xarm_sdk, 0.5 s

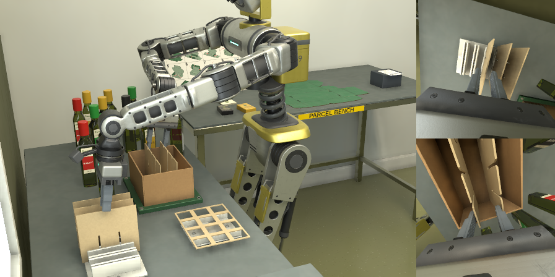R 392 -13 888, 21 0 -98, 98 3 21, 42. L 615 404 919, 17 3 -99, 3 -100 -2, 22. Base. Camera 714 1587 1522, -28 -89 -35, -95 31 -3
right.set_servo_cartesian([392.3, -12.9, 887.6, 168.1, 0.0, 91.5])
right.set_gripper_position(327)
left.set_servo_cartesian([614.6, 403.6, 918.7, -178.6, -9.8, 1.2])
left.set_gripper_position(171)
base.move(0.0, 0.0, 0.0)

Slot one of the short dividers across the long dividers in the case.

right.set_servo_cartesian([392.4, -12.9, 887.5, 168.0, 0.1, 91.6])
left.set_servo_cartesian([614.9, 402.6, 881.1, -178.2, -10.4, 1.1])
